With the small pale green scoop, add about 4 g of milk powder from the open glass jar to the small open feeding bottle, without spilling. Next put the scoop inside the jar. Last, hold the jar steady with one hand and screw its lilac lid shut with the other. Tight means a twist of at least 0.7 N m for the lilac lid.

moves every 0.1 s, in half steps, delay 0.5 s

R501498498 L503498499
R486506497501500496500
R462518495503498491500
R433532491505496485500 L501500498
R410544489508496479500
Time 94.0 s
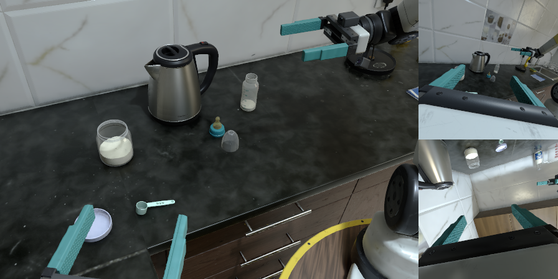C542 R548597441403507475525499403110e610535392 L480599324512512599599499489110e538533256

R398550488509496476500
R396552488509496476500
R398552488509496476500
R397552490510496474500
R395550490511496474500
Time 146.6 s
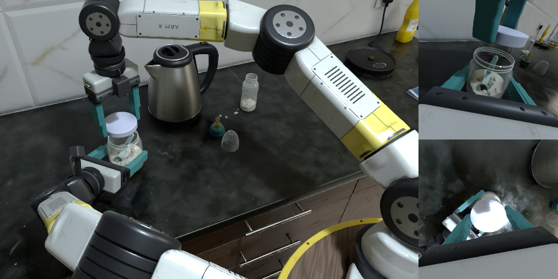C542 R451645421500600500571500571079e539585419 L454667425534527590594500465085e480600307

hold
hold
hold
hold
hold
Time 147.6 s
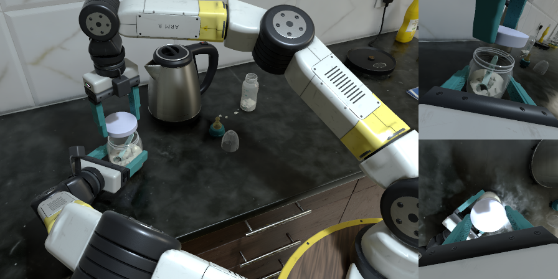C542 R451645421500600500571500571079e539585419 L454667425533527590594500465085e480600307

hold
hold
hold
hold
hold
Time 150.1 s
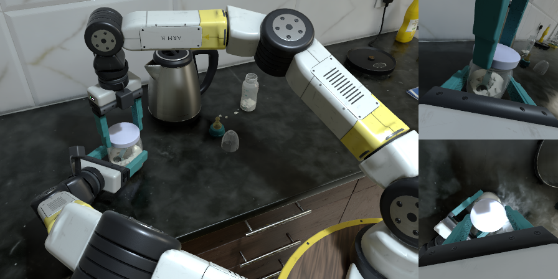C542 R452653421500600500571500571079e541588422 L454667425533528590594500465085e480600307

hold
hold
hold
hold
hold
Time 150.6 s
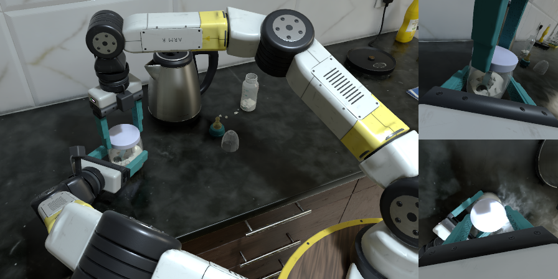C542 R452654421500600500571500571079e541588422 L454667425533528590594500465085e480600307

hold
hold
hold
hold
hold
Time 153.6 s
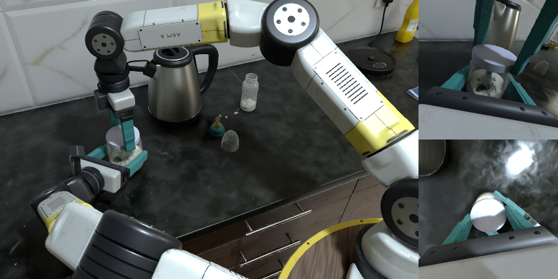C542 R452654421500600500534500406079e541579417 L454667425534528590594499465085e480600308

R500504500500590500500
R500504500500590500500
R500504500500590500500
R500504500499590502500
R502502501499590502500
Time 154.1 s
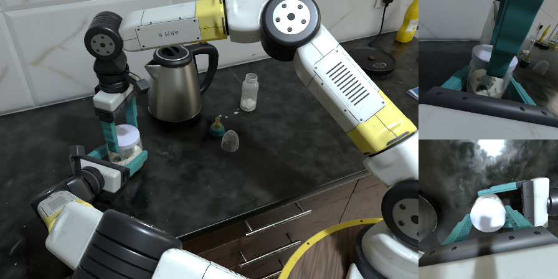C542 R452655421500600501451501413079e540575413 L454667425534528590594499465085e480600308

R502504501500590500500
R500504500500582500500
R502504501500568500500
R502502501500554500500
R502502501500544500500
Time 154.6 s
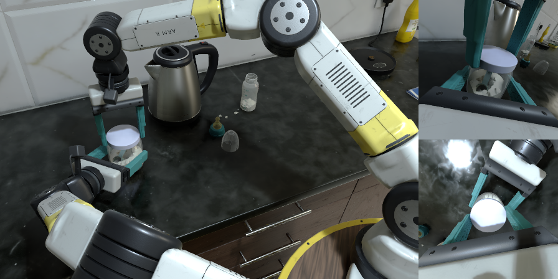C542 R452655421500600500402500481079e539572409 L454667425534528590594500465085e480600308

R502502501502536501500
R502502501502530501500
R502500501500528500500
R504500501500530500500
R502500501500532500500
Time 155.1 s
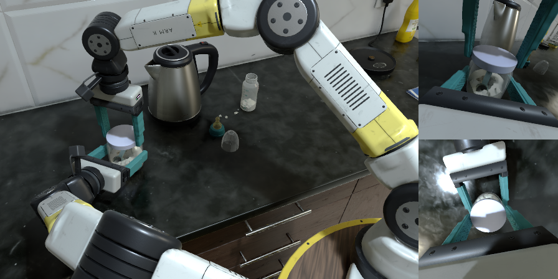C542 R452655421501600500408501540079e538570406 L454667425534528590594499465085e480601308

R502500501500532500500
R502502501502528501500
R502500501502522501500
R501500498501516503500
R498500499499516502500
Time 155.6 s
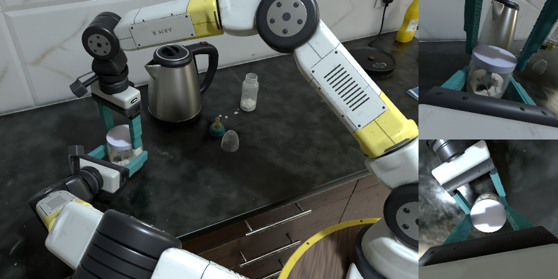C542 R452655421501600500421501561079e537569405 L454667425536528589593499463085e480601308

R498500499499516502500
R498500499501516503500
R500500500501514503500
R499500502501516503500
R499500502502518501500
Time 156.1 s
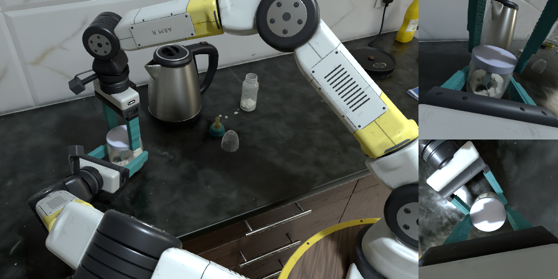C542 R453655421501600499430501571079e537568404 L454667425536528589593500462086e480602309

R499500502502518501500
R499500502501516503500
R501502503501516503500
R501502503502520501500
R501500503502526501500
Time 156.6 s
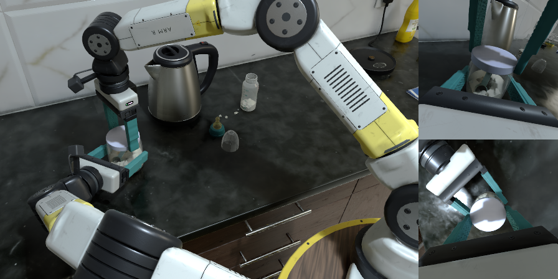C542 R452655421501600499436501577079e537568404 L454667425536528589593500462086e480602309

R501500503502530501500
R501500504502530501500
R501500504502532501500
R501500504502536501500
R501500504504532501500
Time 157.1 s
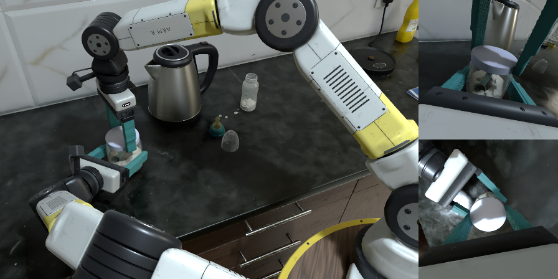C542 R452655420501600499447501585079e537567403 L454667425535528589593500463085e480601308

R503498499500492500500 L503498499500500500500
hold
R503498497500492500500 L502498494
hold
hold
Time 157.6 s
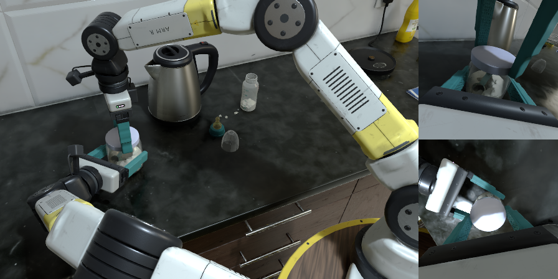C542 R452655420501600499466501594079e536567402 L454667425537528589592499461085e481602309

hold
hold
hold
hold
hold
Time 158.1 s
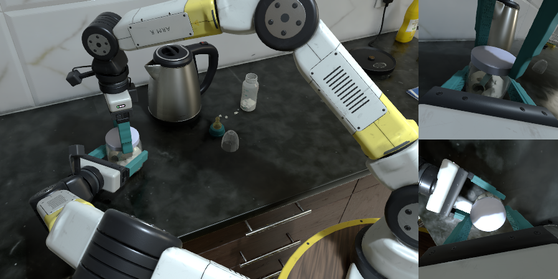C542 R452655420501600499462501592079e537567402 L454667425535528589593499463085e481601309

hold
hold
hold
hold
hold
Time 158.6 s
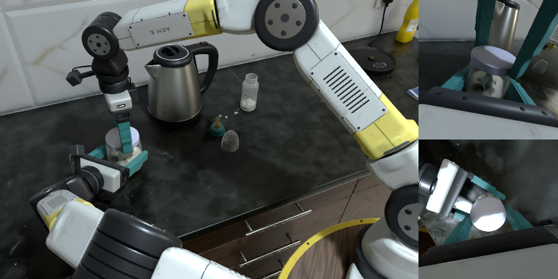C542 R452655420501600499461501592079e537567402 L454667425535528589593499463085e481601309

hold
hold
hold
hold
hold
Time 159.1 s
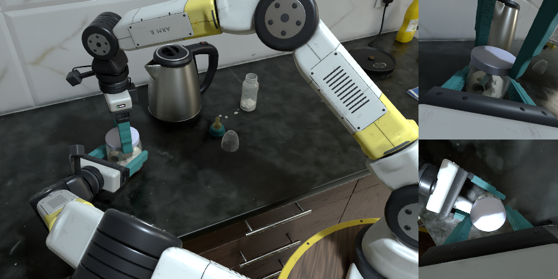C542 R452655420501600499461501592079e537567402 L454667425535528589593499463085e481601309

hold
hold
hold
R503498499500500500500
R503498499500506500500
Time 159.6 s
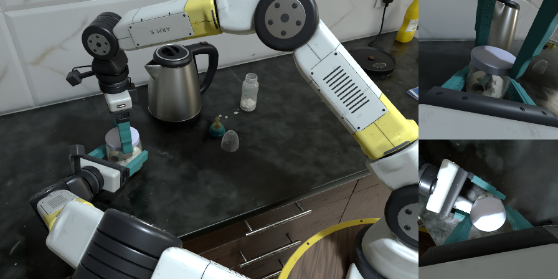C542 R452655420501600499461502592079e537567402 L454667425535528589593499463085e481601309

R503498499500508500500
R503498499500510500500
hold
hold
hold
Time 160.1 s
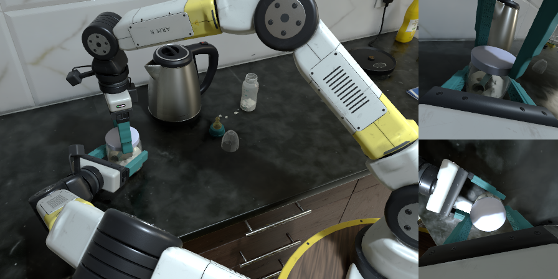C542 R452655420501600498463502593079e537567402 L454667425537528589593499462085e481602309

hold
hold
hold
hold
hold
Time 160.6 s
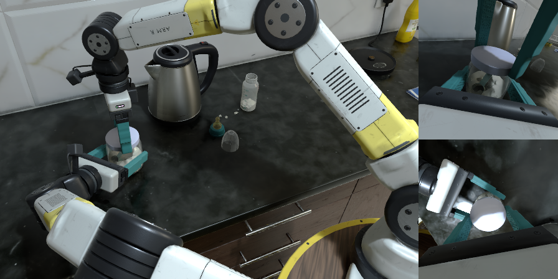C542 R452655420501600498465502594079e537567402 L454667425539528588592499460085e481602310

hold
hold
hold
hold
hold
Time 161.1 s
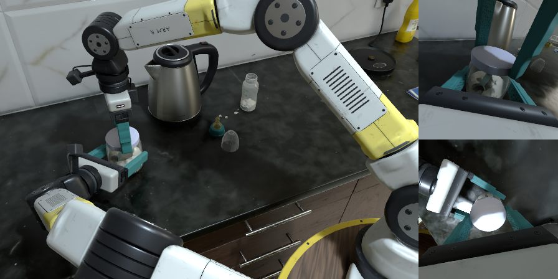C542 R452655420501600498465502594079e537567402 L454667425539528588592499460085e481602310

hold
hold
hold
hold
hold
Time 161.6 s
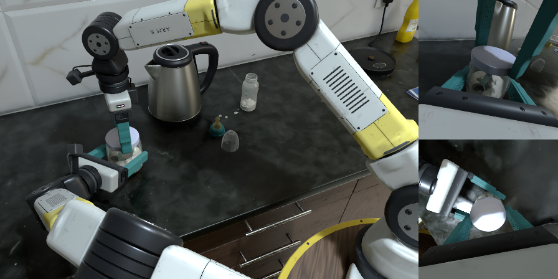C542 R452655420501600498465502594079e537567402 L454667425539528588592499460085e481602310

hold
R502498501500512500500
R502498501500516500500
hold
R502498501502512501500
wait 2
